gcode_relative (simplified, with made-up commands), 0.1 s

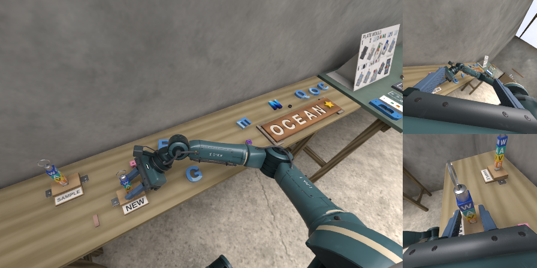R 519 18 52, 13 81 -57, 99 -16 1, 40. L 352 203 339, 37 -93 -7, -85 -37 38, 110. Base. Camera 218 28 632, 46 -44 -77, -61 -79 9

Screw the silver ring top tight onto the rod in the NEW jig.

T1 G91 G1 X0.2 Y0.1 Z2.1 A-0.9 B0.1 C0.2 S40.4
